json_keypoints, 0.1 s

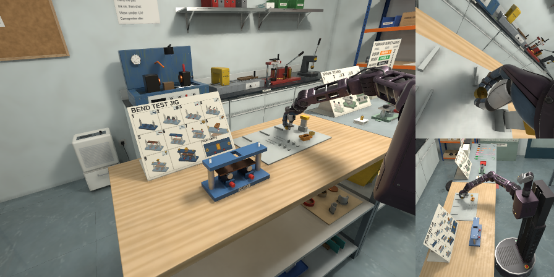R 558 -486 40, 0 0 -100, 81 -58 0, 22, tips 13 20 105, 20 55 106, 5 55 105, -8 34 51, -18 33 47. Base. Camera 115 511 472, 67 -61 -43, -69 -72 -6
{"arm": {"points": [558.2, -485.9, 160.1, 540.7, -473.3, 40.2, 575.0, -497.9, 40.0], "thumb": [12.9, 20.1, 104.6], "index": [20.2, 54.8, 105.7], "middle": [5.4, 54.9, 105.0], "ring": [-8.2, 33.9, 51.1], "little": [-17.8, 32.8, 46.5]}, "base": [0.0, 0.0, 0.000]}

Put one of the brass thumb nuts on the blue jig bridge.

{"arm": {"points": [555.0, -445.6, 183.2, 543.5, -438.1, 63.2, 566.2, -453.2, 63.2], "thumb": [13.2, 26.2, 103.5], "index": [20.0, 51.3, 105.0], "middle": [5.3, 52.3, 104.1], "ring": [-8.3, 34.4, 50.2], "little": [-17.8, 33.8, 45.9]}, "base": [0.1, -0.1, 0.000]}
